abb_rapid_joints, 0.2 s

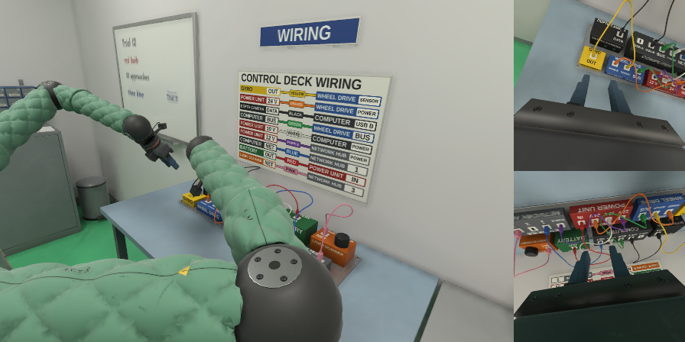R joints 105 48 -94 123 68 -70 63, 745 -109 223, 60 20 -77, -31 95 0, 36. L joints 126 54 -115 132 70 -80 93, 682 235 226, 59 15 -79, 25 -97 0, 35. Torso joints 525. Base. Camera 299 -764 587, 60 73 -34, 78 -62 4
T_ROB_R: MoveAbsJ [105.0,48.5,-93.5,123.5,67.8,-70.1,62.5], vmax, fine, tool0;
T_ROB_R: g_MoveTo 35.6;
T_ROB_L: MoveAbsJ [126.3,54.1,-115.3,131.5,70.3,-79.7,92.7], vmax, fine, tool0;
T_ROB_L: g_MoveTo 35.4;
Set_torso [524.9];
Set_base [0.0,0.0,0.0];

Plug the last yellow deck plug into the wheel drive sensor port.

T_ROB_R: MoveAbsJ [105.4,50.1,-93.8,124.7,66.3,-71.8,66.0], vmax, fine, tool0;
T_ROB_L: MoveAbsJ [126.2,54.0,-115.3,131.5,70.2,-79.7,92.8], vmax, fine, tool0;
Set_base [0.0,-0.1,0.0];
